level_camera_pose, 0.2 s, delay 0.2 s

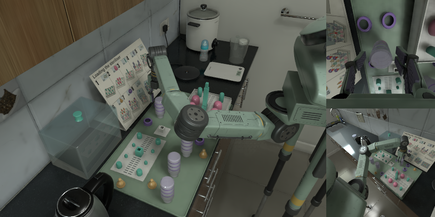R -34 742 955, 0 100 0, 88 0 -48, 70. Base. Camera 1701, -1 64 77, 100 2 0
R492685489500600500588500452070 B500500500

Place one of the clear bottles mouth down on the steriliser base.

R492686489500600500588500452040
